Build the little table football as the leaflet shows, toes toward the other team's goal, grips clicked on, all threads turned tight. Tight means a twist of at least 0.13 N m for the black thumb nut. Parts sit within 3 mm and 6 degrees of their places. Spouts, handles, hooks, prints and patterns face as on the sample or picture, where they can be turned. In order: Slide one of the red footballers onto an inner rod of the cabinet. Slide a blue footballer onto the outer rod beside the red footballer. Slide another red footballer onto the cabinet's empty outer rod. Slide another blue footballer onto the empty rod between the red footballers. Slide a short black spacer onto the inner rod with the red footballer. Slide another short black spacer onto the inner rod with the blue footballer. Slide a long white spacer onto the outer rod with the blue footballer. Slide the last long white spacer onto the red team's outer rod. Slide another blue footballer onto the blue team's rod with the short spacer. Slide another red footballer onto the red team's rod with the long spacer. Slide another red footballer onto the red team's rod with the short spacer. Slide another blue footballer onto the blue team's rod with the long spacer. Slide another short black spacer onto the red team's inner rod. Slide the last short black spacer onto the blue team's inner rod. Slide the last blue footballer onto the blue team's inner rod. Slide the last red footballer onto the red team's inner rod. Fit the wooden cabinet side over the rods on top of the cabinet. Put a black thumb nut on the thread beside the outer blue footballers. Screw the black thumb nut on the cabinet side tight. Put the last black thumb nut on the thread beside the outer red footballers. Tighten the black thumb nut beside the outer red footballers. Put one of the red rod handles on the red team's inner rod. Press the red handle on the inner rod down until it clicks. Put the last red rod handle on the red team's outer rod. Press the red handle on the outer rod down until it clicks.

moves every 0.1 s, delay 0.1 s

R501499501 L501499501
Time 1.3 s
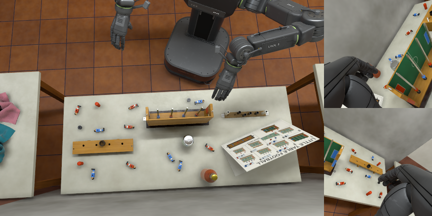C577 R460725374500600500464500407081t513490603i518589604m503590605r489590602l476588586e446697466 L556742327500600500536500593081t513510603i518411604m503410605r489410602l476412586e637700373

hold
R501500501 L500500501
Re499498499 Le499498499
Re498496500 Le500496498
Re498494500 Le500494498
R500500501e497492500 Le501492497
Re497491500 Le501491497
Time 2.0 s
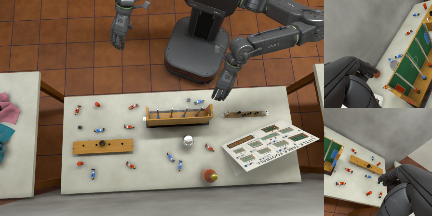C577 R460725374500600500464500407081t513490603i518589604m503590605r489590602l476588586e445696467 L556742327500600500536500593081t513510603i518411604m503410605r489410602l476412586e637699373

Re496490500 Le501489496
Re496489500 L501501501e500489496
Re496487500 Le500487496
Re496486499 Le500486496
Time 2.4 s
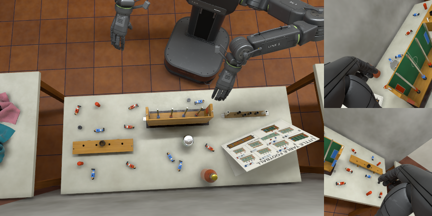C577 R460726374500600500464500407081t513490603i518589604m503590605r489590602l476588586e444693467 L556742327500600500536500593081t513510603i518411604m503410605r489410602l476412586e637696372

Re495484499 Le500484495
Re495483499 Le500484494
Re495482499 Le499483494
R501500501e495482498 Le499483494
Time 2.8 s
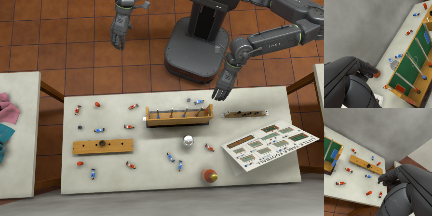C577 R460726374500600500464500407081t513490603i518589604m503590605r489590602l476588586e442688467 L556742327500600500536500593081t513510603i518411604m503410605r489410602l476412586e637691371

Re495482498 Le498482494
Re495482497 Le498482494
Re495481497 Le498483493
Re496480497 Le497482493
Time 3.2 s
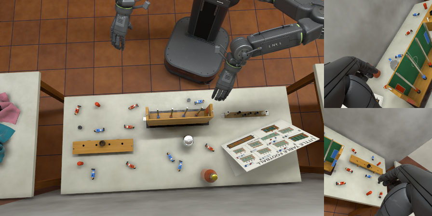C577 R460726374500600500464500407081t513490603i518589604m503590605r489590602l476588586e441682467 L556742327500600500536500593081t513510603i518411604m503410605r489410602l476412586e637685369

Re496480496 Le497483493
Re496481496 Le497483493
Re496481495 Le496484493
Re496481495 Le496484493
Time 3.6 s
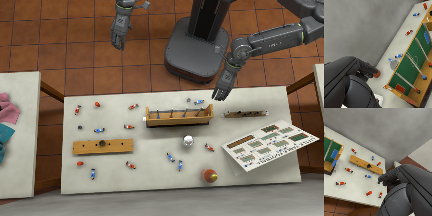C577 R460726374500600500464500407081t513490603i518589604m503590605r489590602l476588586e439674465 L556742327500600500536500593081t513510603i518411604m503410605r489410602l476412586e636678366

Re497480495 Le496484493
Re497480494 Le495484493
Re497480494 Le495484493
Re497480493 L501499501e495485493
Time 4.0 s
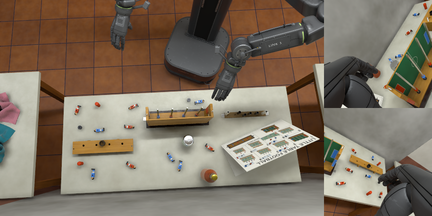C577 R460726374500600500464500407081t513490603i518589604m503590605r489590602l476588586e438669464 L556742327500600500536500593081t513510603i518411604m503410605r489410602l476412586e635674365

Re497480493 Le495485493
Re497480492 Le494486493
Re497480492 Le494486493
R501499501e497481491 Le494486493
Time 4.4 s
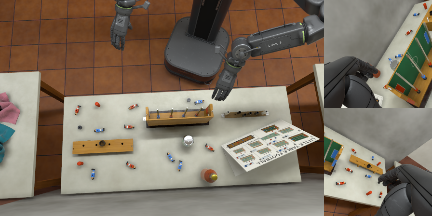C577 R460726374500600500464500407081t513490603i518589604m503590605r489590602l476588586e437661462 L556742327500600500536500593081t513510603i518411604m503410605r489410602l476412586e633668362

Re498483492 Le494488494
R501498501e498486493 Le495490495
Re499488494 L501499501e496492496
Re499490495 Le497493497
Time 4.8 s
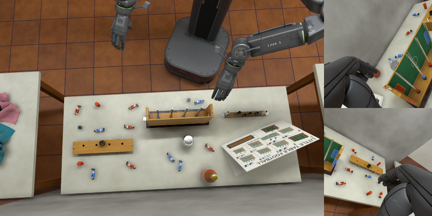C577 R460726374500600500464500407081t513490603i518589604m503590605r489590602l476588586e436656460 L556742327500600500536500593081t513510603i518411604m503410605r489410602l476412586e632664360

Re499492495 Le497495497
L500498501
Re500495496 Le498497498
hold
